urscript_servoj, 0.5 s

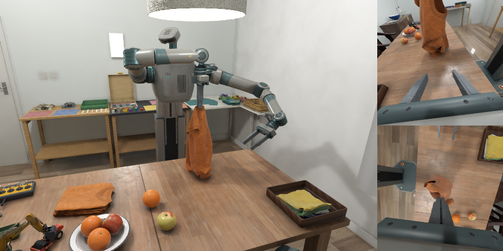R joints 107 12 -92 91 106 -92 -12, 579 26 421, 0 0 -100, 100 1 0, 2. L joints 55 65 -76 79 139 -66 -100, 564 356 147, 1 -82 -57, -100 -1 0, 80. Torso joints 776. Base. Camera 1723 -375 712, -91 27 -32, 28 96 0
servoj([1.8618, 0.2150, -1.5982, 1.5904, 1.8549, -1.6019, -0.2051]) # right
rq_move(250) # right
servoj([0.9529, 1.1309, -1.3329, 1.3824, 2.4187, -1.1447, -1.7440]) # left
rq_move(96) # left
set_torso([0.776])
set_base([0.000, 0.000, 0.0000])

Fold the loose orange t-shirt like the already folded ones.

servoj([1.8620, 0.2166, -1.5976, 1.5945, 1.8555, -1.6019, -0.2036]) # right
rq_move(255) # right
servoj([0.9521, 1.1309, -1.3329, 1.3847, 2.4179, -1.1425, -1.7431]) # left
